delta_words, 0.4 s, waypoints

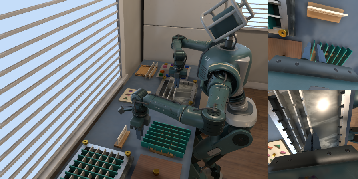R 264 726 1273, 0 100 0, 95 0 -30, 3. L 17 720 803, 0 100 0, 39 0 92, 17. Base. Camera 799, -1 51 86, 100 1 0

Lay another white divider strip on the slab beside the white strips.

R left 1 down 4 away 1 cw 1 close 3 L right 0
